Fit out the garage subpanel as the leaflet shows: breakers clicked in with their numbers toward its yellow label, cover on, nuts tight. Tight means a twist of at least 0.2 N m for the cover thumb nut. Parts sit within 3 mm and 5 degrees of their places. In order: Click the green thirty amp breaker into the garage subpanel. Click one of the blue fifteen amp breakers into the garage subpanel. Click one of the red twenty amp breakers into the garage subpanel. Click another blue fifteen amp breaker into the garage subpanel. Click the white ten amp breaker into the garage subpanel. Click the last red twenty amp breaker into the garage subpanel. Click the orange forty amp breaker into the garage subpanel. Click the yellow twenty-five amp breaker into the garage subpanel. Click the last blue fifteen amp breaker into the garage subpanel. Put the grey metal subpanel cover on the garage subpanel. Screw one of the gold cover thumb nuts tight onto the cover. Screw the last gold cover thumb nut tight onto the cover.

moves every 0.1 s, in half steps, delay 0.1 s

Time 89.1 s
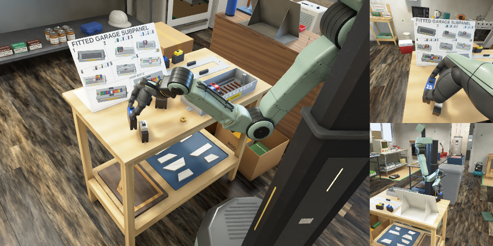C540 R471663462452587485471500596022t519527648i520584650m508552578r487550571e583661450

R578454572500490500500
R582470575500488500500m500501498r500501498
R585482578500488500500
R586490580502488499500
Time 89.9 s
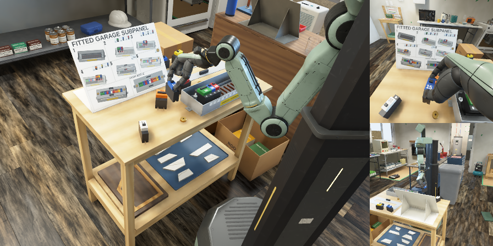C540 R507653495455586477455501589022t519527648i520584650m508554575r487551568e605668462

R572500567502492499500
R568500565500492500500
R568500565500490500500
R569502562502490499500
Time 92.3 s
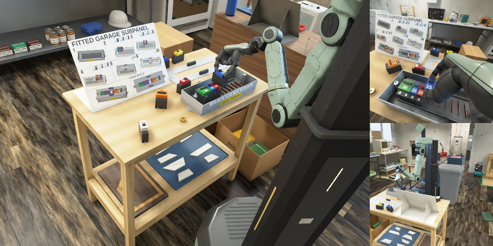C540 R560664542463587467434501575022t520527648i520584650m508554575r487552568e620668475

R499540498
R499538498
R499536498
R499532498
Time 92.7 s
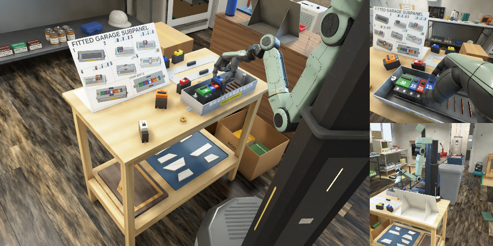C540 R559673542463586467434501575022t520527648i520584650m508554575r487552568e622669470

R499526498
R501524497
R502522499501502502500
R503522498
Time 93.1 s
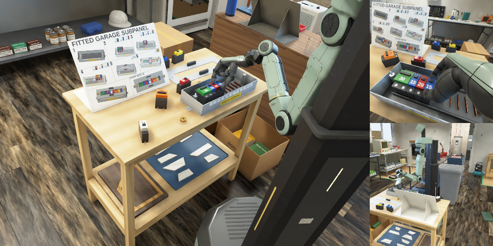C540 R559678542462586467435500576022t521527648i520584650m508554575r487552568e623669466

R503526498503500501500
R501526497
hold
hold
R499518498496502498500t499511498i501488498
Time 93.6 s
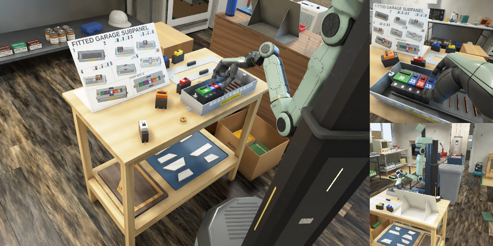C540 R559679542461586469434497575022t523527648i521584650m508554575r487552568e623669465

R497512499t499500500i500499500
R497508499498500497500t500499500i500501500
R497500499
R496486498499500498500t499500500i500501500
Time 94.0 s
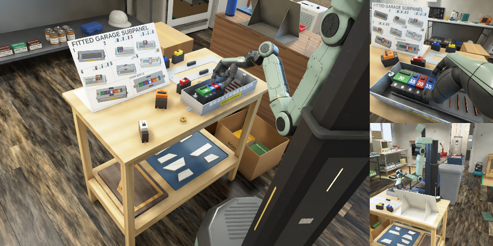C540 R559679542462586467434499575024t523525648i521585650m508554575r487552568e623670465

R493470493501496497500t500499500i500501500
R482454484507484493500t501496500i500505500m500500501r500500501
R466450472512472489500t499492500i499509500m500499506r500498505
R453458459515460487500t498489500i499512500m500499507r500497508
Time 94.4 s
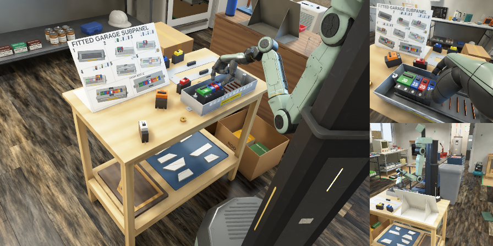C540 R557673540466588467430500572027t523524648i521587650m508554576r487552568e621669469

R443470449520452486500t497488500i499512500m500500507r500497508
R441480446523450487500t498488500i499511500m500500507r500499506
R441484446524450489500t499490500i500509500m500500506r500500504
R443486445526448492500i500506500m500500504
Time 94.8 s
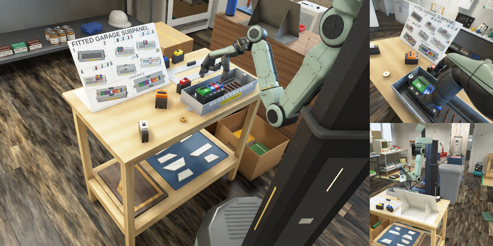C540 R545666528489596475408500540051t520508648i520604650m508552586r487548578e612667477

R444490443527448496500
R446494442528450498500m500500501
R446494442526450499500
R449496443526450502500
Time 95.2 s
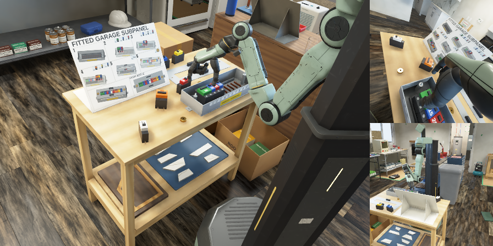C540 R535664518498600492400499506058t520503648i520608650m508552589r487549579e607666477

R449496443525450505500
R452496443524450508500
R452498443524448510500
R453498445523448513500
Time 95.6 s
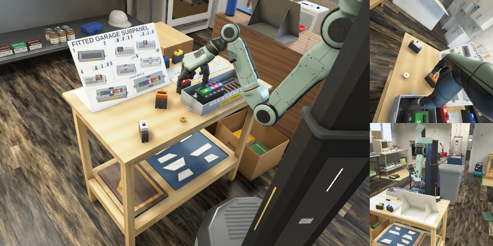C540 R523663506496599511405499468058t520503648i520609650m508552589r487549579e601665475

R456498446522450514500
R456500446518450516500
R457502447518450519500
R458502449517450522500
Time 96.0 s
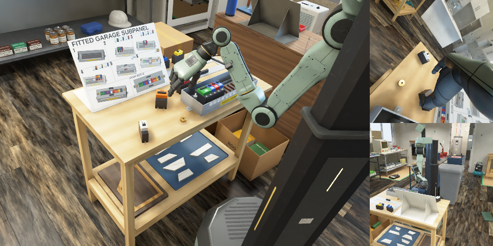C540 R512663494478595524425500433058t520503648i520609650m508552589r487549579e598665472

R458500449516450523500
R456502450513448523500
R456502453510448525500
R457504454508450526500
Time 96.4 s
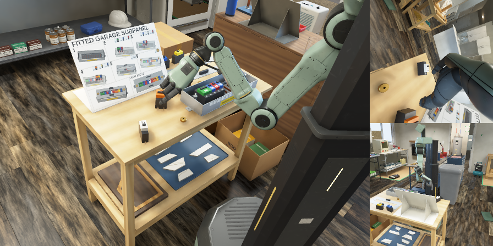C540 R500663481451585521462500408058t520503648i520609650m508552589r487549579e596665469

R457504454505450525500
R455506456502448528500
R456508457499450527500
R460510462499456523500
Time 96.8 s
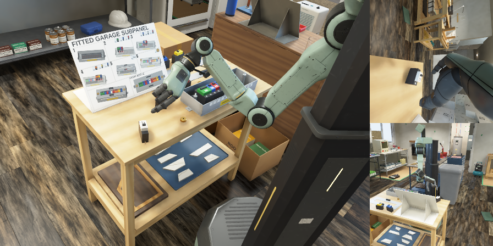C540 R489663470430572500500500400058t520503648i520609650m508552589r487549579e591663470

R465510470497462521500
R475514478496472515500
R484516484497482509500
R492512491499490506500
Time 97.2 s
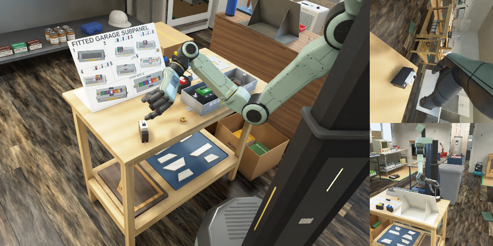C540 R482665463424562481524500403058t520503648i520609650m508552589r487549579e587661472

R495510496499496503500
R499506498500498500500
R500502500
hold
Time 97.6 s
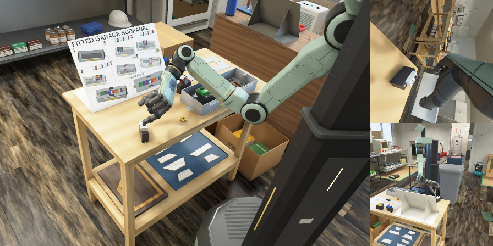C540 R481667462424560477529500404058t520503648i520609650m508552589r487549579e586661472

hold
hold
R503520501t500505500i500496500
R506540501t500509500i500493500
R504548499t500511500i500490500
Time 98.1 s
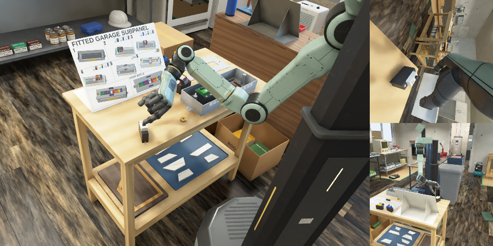C540 R481669462424560477529500404056t520504648i520608650m508552589r487549579e586661472

R503548501t500511500i500490500
R503542501500498500500t500511500i500490500
R500532500t500510500i500489500
R500522500t499509500i500489500
